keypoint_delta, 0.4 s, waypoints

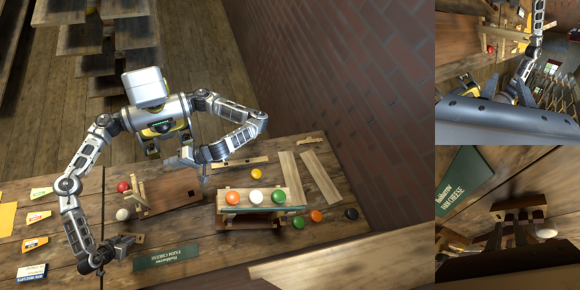R -349 1047 29, 31 87 38, -95 25 20, 24. L -146 759 283, -84 53 -6, -53 -85 -4, 39. Base. Camera 1119, 4 90 43, 100 -4 0

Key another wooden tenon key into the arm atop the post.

R532508497450517513437498505 L500500500
